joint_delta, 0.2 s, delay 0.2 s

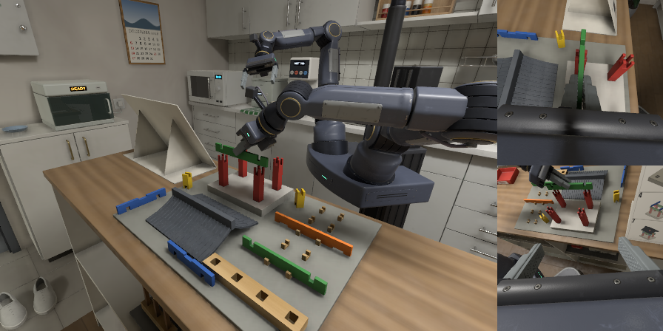R joints -33 -4 -25 105 25 59 123, 410 -108 1202, 29 70 -66, 83 -53 -19, 110. L joints 68 51 88 105 128 -46 -23, 522 202 1045, 47 -57 -68, -77 -64 0, 7. Torso joints 526. Base. Camera 610 846 1269, -16 -91 -38, -99 17 1

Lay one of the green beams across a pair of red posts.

L502513481511483519499493 B500500500
